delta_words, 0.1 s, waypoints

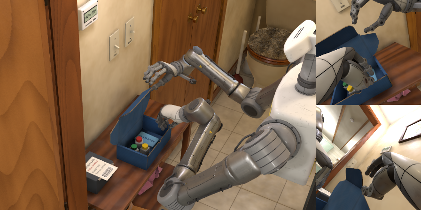R 38 1197 1620, -65 38 -66, -22 -92 -32, 33, tips 15 29 133, 24 77 135, 6 80 135, -12 82 131. L 111 1311 1514, -10 97 24, 85 20 -48, 2, tips 17 -39 134, 24 -58 135, 7 -57 136, -11 -57 132. Base. Camera 1426, 3 62 78, 100 -5 0

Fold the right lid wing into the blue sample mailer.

R right 6 away 8 tipaway 9 ccw 5 tipleft 5 open 11t499491501i501504500m500501500r500500500 L left 10 up 40 near 30 tipnear 17 cw 8 tipright 1 open 26t498513500i500485500m500484499r500485500 B500500500
